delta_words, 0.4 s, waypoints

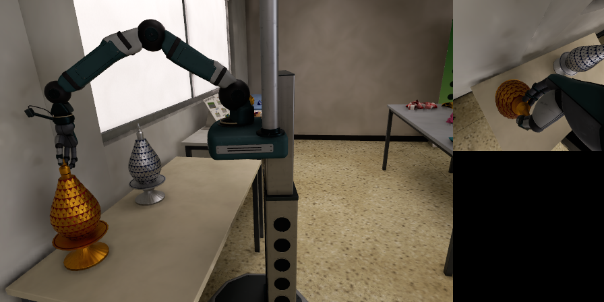R -569 307 895, 3 80 -60, -8 60 79, 30, tips 14 23 123, 24 66 125, 6 70 125. Base. Camera 677, -2 31 95, 100 6 0

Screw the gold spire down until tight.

R right 5 down 1 near 3 tipnear 1 cw 52 tipright 1 close 15t504512498i500495498m500492498 B500500500
